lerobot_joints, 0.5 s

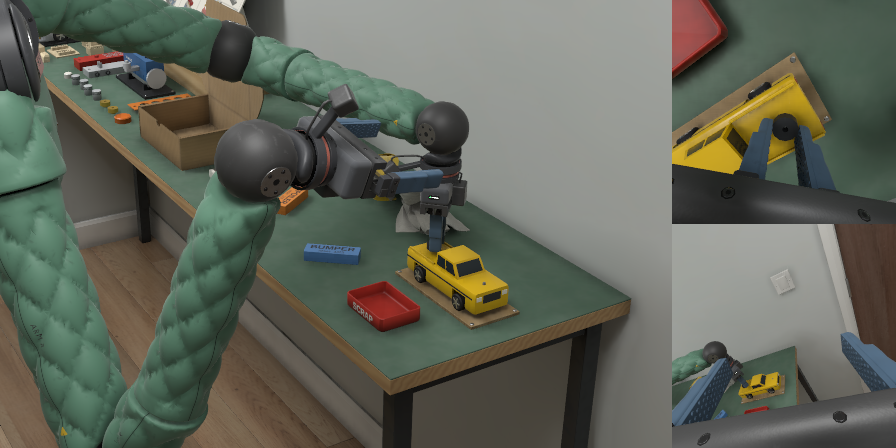R joints 8 16 45 144 -114 88 -3, 537 -465 441, 92 33 -20, 29 -93 -21, 110. L joints 64 23 -80 88 -114 88 -150, 796 -13 73, 0 0 -100, 55 84 0, 24. Torso joints 823. Base. Camera 72 -1605 935, 29 85 -43, 95 -32 0
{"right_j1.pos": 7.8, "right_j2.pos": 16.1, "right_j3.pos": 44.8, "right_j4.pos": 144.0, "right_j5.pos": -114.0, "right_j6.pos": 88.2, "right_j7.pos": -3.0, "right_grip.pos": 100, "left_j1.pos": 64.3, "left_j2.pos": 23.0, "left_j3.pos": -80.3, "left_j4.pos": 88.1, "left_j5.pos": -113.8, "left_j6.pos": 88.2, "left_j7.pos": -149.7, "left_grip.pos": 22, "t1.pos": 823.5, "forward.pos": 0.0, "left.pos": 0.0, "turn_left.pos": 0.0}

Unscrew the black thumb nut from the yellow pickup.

{"right_j1.pos": 7.9, "right_j2.pos": 16.2, "right_j3.pos": 44.9, "right_j4.pos": 144.0, "right_j5.pos": -113.9, "right_j6.pos": 88.2, "right_j7.pos": -3.0, "right_grip.pos": 100, "left_j1.pos": 59.5, "left_j2.pos": 22.1, "left_j3.pos": -73.3, "left_j4.pos": 88.3, "left_j5.pos": -118.7, "left_j6.pos": 92.3, "left_j7.pos": -101.5, "left_grip.pos": 11, "t1.pos": 822.8, "forward.pos": 0.1, "left.pos": 0.0, "turn_left.pos": 0.0}
